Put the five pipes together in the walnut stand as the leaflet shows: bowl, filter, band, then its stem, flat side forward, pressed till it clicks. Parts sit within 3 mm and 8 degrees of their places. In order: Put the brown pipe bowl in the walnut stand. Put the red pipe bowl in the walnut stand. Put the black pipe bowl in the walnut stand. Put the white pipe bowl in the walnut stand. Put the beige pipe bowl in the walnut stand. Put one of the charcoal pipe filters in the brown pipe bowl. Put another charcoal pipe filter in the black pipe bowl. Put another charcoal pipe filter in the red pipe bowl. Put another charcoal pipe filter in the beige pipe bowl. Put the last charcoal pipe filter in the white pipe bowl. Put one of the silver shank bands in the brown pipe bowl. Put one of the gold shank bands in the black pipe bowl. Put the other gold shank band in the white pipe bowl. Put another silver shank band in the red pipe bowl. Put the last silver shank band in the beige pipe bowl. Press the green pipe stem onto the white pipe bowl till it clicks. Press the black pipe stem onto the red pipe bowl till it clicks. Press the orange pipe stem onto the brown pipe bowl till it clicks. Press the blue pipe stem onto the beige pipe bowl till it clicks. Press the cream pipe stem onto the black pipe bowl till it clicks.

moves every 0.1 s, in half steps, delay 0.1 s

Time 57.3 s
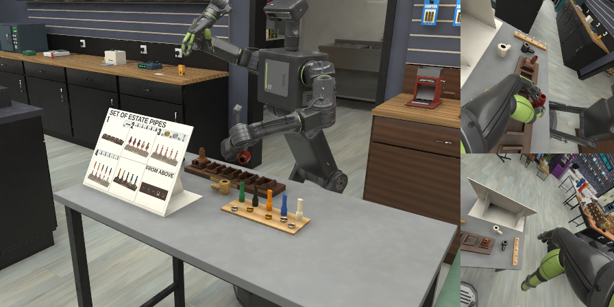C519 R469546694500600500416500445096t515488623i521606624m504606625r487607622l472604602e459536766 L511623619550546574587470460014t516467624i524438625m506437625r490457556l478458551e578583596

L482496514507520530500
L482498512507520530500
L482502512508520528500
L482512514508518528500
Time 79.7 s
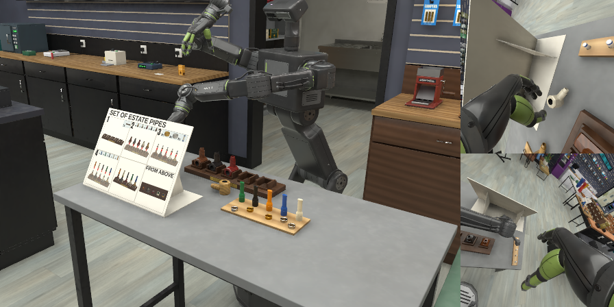C519 R468546694500600500416500445096t515488623i521606624m504606625r487607622l472604602e459536766 L447630632527589463588494547032t515477624i524429625m507430625r490460566l479461560e526567629

L486566502482488500500e477574566
L494564500490494500500e491570548
L502546498e500550526
L504526498e504528512
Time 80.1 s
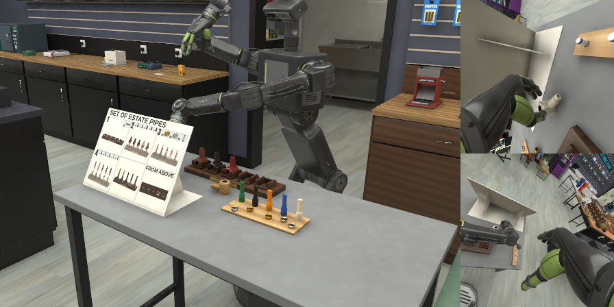C519 R468546695501600500416500445096t515488623i521606624m504606625r487607622l472604602e459536766 L443642632530584454584499554032t515477624i524429625m507430625r490460566l479461560e520580643

L504510500e502514506
hold
hold
hold
